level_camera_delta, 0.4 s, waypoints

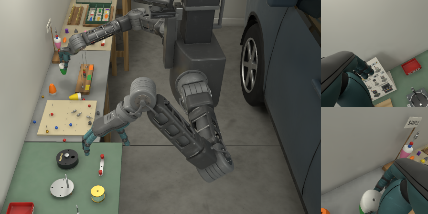R -499 1240 1781, -21 97 -13, -52 0 85, 22, tips 15 22 125, 15 73 125, 7 44 65, -10 42 58. L -129 837 800, 0 100 0, 99 0 15, 96, tips 15 12 123, 21 -106 124, 4 -106 125, -13 -107 122. Base. Camera 1389, 2 65 76, 100 -4 0

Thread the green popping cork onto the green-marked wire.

R574438524500500499485t501508499i501492499m500500500r500499501 L500500500 B500500500
